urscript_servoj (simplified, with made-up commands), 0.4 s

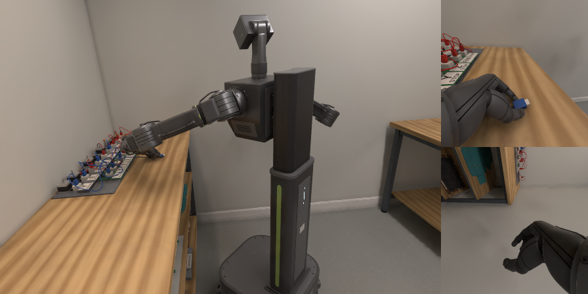R joints -49 37 61 133 68 -48 -58, 345 -496 138, 51 -52 -68, 78 61 12, 17, tips 13 19 104, 13 60 105, 5 36 62, -8 34 55, -18 33 50. L joints 65 46 -84 64 140 -55 -31, 555 188 12, -40 -57 -72, -82 58 0, 7, tips 13 -25 105, 13 -53 106, 5 -36 62, -8 -33 55, -18 -33 50. Torso joints 687. Base. Camera -546 923 526, 63 -69 -36, -76 -65 -6
right: servoj([-0.8514, 0.6539, 1.0636, 2.3220, 1.1875, -0.8418, -1.0128])
right: rq_move(203)
right: set_thumb([0.013, 0.019, 0.104])
right: set_index([0.013, 0.060, 0.105])
right: set_middle([0.005, 0.036, 0.062])
right: set_ring([-0.008, 0.034, 0.055])
right: set_little([-0.018, 0.033, 0.050])
left: servoj([1.1295, 0.8048, -1.4723, 1.1112, 2.4427, -0.9546, -0.5478])
left: rq_move(231)
left: set_thumb([0.013, -0.025, 0.105])
left: set_index([0.013, -0.053, 0.106])
left: set_middle([0.005, -0.036, 0.062])
left: set_ring([-0.008, -0.033, 0.055])
left: set_little([-0.018, -0.033, 0.050])
set_torso([0.687])
set_base([0.000, 0.000, 0.0000])

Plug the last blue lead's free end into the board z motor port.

right: servoj([-0.8524, 0.6528, 1.0661, 2.3229, 1.1897, -0.8423, -1.0139])
right: rq_move(204)
right: set_little([-0.017, 0.033, 0.049])
left: servoj([1.2737, 0.9053, -1.5456, 1.3051, 2.3441, -0.8939, -0.4203])
left: rq_move(255)
left: set_thumb([0.013, -0.031, 0.103])
left: set_index([0.014, -0.046, 0.104])
left: set_middle([0.005, -0.036, 0.058])
left: set_ring([-0.008, -0.033, 0.052])
left: set_little([-0.017, -0.033, 0.048])
set_base([0.000, 0.000, 0.0005])
